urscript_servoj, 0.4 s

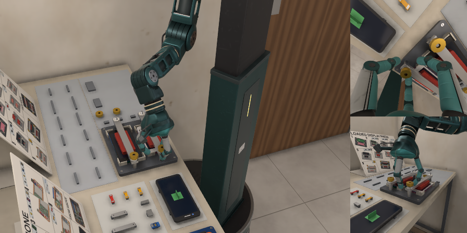R joints -101 13 81 35 -74 118, -56 393 68, 0 -1 -100, 93 -36 1, 48, tips 0 -30 152, 26 15 152, -32 18 153. Torso joints 825. Base. Camera -661 1200 1030, 43 -64 -63, -81 -58 3
servoj([-1.7623, 0.2344, 1.4128, 0.6030, -1.2964, 2.0677])
rq_move(173)
set_thumb([0.000, -0.030, 0.152])
set_index([0.026, 0.015, 0.152])
set_middle([-0.032, 0.018, 0.153])
set_torso([0.825])
set_base([0.000, 0.000, 0.0000])

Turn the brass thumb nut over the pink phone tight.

servoj([-1.7554, 0.1138, 1.5791, 0.6160, -1.3565, 2.0397])
rq_move(181)
set_middle([-0.025, 0.015, 0.152])
